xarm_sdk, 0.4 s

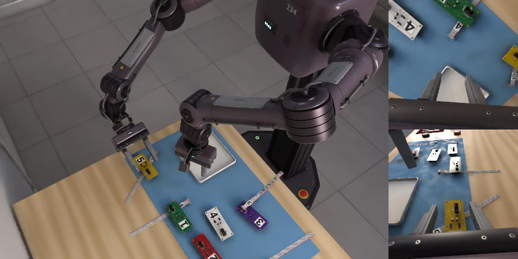R 593 5 43, -11 85 -51, 99 13 0, 58. L 476 123 83, 0 0 -100, 57 -82 0, 44. Base. Camera 770 624 1069, -30 -52 -80, -87 49 0
right.set_servo_cartesian([592.8, 5.2, 42.7, 179.8, -59.5, 97.5])
right.set_gripper_position(449)
left.set_servo_cartesian([476.0, 123.3, 82.7, -179.8, 0.0, 34.6])
left.set_gripper_position(340)
base.move(0.0, 0.0, 0.0)

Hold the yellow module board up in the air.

right.set_servo_cartesian([592.5, 17.1, 20.1, 179.7, -59.5, 97.5])
right.set_gripper_position(415)
left.set_servo_cartesian([483.7, 85.4, 69.8, -179.9, 0.0, 34.6])
base.move(0.0, -0.1, 0.0)
